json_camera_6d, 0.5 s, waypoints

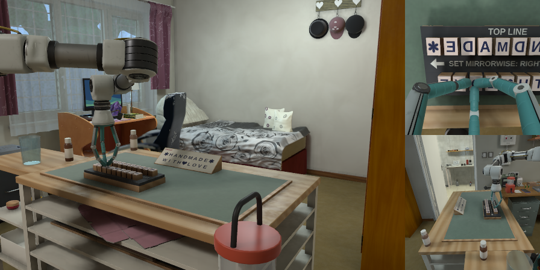R -368 105 1279, 1 98 18, 42 16 -89, 4, tips 0 -9 201, 7 5 200, -4 6 200. Base. Camera 398, 0 -99 -17
{"arm": {"position": [-0.368, 0.105, 1.279], "rotation": [0.907, -0.080, 0.413, 0.421, 0.157, -0.893], "gripper": 0.004, "thumb": [0.000, -0.009, 0.201], "index": [0.007, 0.005, 0.200], "middle": [-0.004, 0.006, 0.200]}, "base": [0.000, 0.000, 0.000]}

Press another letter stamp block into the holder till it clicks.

{"arm": {"position": [-0.385, 0.122, 1.294], "rotation": [0.907, -0.079, 0.414, 0.422, 0.157, -0.893], "gripper": 0.001, "thumb": [0.000, -0.006, 0.199], "index": [0.006, 0.004, 0.199], "middle": [-0.003, 0.006, 0.200]}, "base": [0.000, 0.000, -0.001]}
